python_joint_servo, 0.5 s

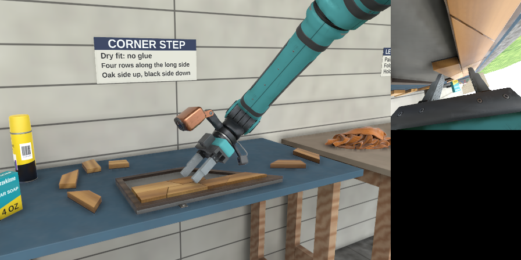R joints -21 3 127 57 69 -118, 478 346 39, -33 71 -62, -94 -34 10, 58. Camera -312 429 325, 97 -12 -20, -12 -99 -1
arm.servo_j([-0.364, 0.049, 2.224, 0.996, 1.198, -2.056])
arm.gripper.move(0.058)

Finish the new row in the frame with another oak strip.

arm.servo_j([-0.366, 0.035, 2.211, 0.988, 1.212, -2.030])
